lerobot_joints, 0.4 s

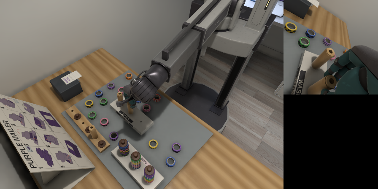R joints -3 87 220 -33 -106 118, 709 -71 109, 1 -1 -100, -48 -88 0, 18, tips 14 32 121, 23 66 123, 5 63 122, -8 29 64, -17 31 56. Torso joints 701. Base. Camera 1087 303 805, -49 -41 -77, -62 78 -1
{"j1.pos": -2.8, "j2.pos": 87.4, "j3.pos": 220.1, "j4.pos": -32.5, "j5.pos": -105.9, "j6.pos": 117.9, "grip.pos": 19, "thumb_x.pos": 14.2, "thumb_y.pos": 31.6, "thumb_z.pos": 121.2, "index_x.pos": 23.4, "index_y.pos": 65.6, "index_z.pos": 122.6, "middle_x.pos": 5.4, "middle_y.pos": 62.8, "middle_z.pos": 122.2, "ring_x.pos": -7.5, "ring_y.pos": 28.8, "ring_z.pos": 64.3, "little_x.pos": -16.6, "little_y.pos": 30.7, "little_z.pos": 56.4, "t1.pos": 700.9, "forward.pos": 0.0, "left.pos": 0.0, "turn_left.pos": 0.0}

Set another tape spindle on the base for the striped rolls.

{"j1.pos": -1.7, "j2.pos": 87.5, "j3.pos": 245.4, "j4.pos": -28.6, "j5.pos": -112.5, "j6.pos": 128.8, "grip.pos": 2, "thumb_x.pos": 17.2, "thumb_y.pos": 40.2, "thumb_z.pos": 118.7, "index_x.pos": 23.1, "index_y.pos": 59.5, "index_z.pos": 121.4, "middle_x.pos": 5.5, "middle_y.pos": 57.8, "middle_z.pos": 120.3, "ring_x.pos": -7.8, "ring_y.pos": 29.1, "ring_z.pos": 63.0, "little_x.pos": -16.5, "little_y.pos": 30.9, "little_z.pos": 57.7, "t1.pos": 700.9, "forward.pos": -0.1, "left.pos": 0.0, "turn_left.pos": 0.0}
